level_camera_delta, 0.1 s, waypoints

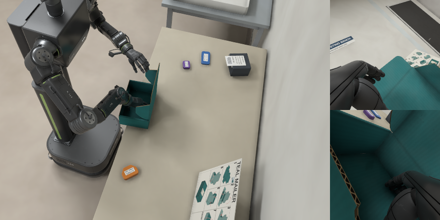R -65 1560 1002, 2 100 0, 97 -2 23, 81, tips 13 -7 102, 18 88 105, 3 90 105, -11 90 102, -24 88 86. L -51 1325 1073, 46 70 -55, -44 71 54, 81, tips 12 10 103, 17 -88 104, 3 -90 105, -11 -90 102, -24 -88 86. Base. Camera 2373, 5 84 54, 100 -6 0

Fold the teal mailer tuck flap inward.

R498512497499501504500t500501501i500501500m500497503r500501500l500500500 L530480481480485482500t500500500i500499500m500501500r500500500l500500500 B500499500
